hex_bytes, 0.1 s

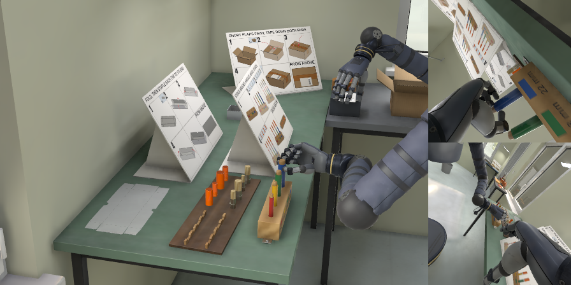R 443 595 1801, -12 98 -16, -58 -21 -79, 96, tips 15 -12 123, 21 106 124, 4 106 125, -13 107 122, -28 104 102. L 184 705 1527, -96 0 -27, 27 0 -96, 15, tips 17 -26 107, 17 -68 108, 7 -44 74, -10 -40 66, -22 -40 59. Base. Camera 1618, 0 38 92, 100 0 0

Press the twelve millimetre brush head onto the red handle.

800800800800800800000800800800800800800800800800800800800800800800793801802800800800D8780080080080080080080080080080080080080B80D80B800800800
